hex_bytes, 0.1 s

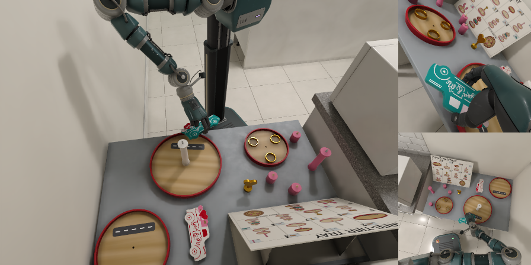R -17 734 565, 0 100 -2, 60 -2 -80, 64, tips 15 9 125, 24 87 125, 6 87 125, -10 43 56, -22 42 51. Base. Camera 1579, -2 81 58, 100 3 0

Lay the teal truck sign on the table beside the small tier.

9128818428027FA7517DB800800800800800800800800800800800800800800800800800800
